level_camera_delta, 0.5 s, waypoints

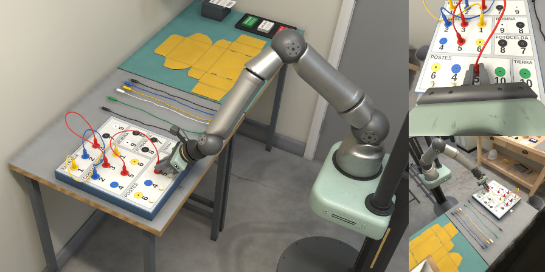R -77 1213 1202, -69 69 22, 31 0 95, 11. Camera 1284, 4 67 74, 100 -6 0

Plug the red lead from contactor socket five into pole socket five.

R502522500499500498489
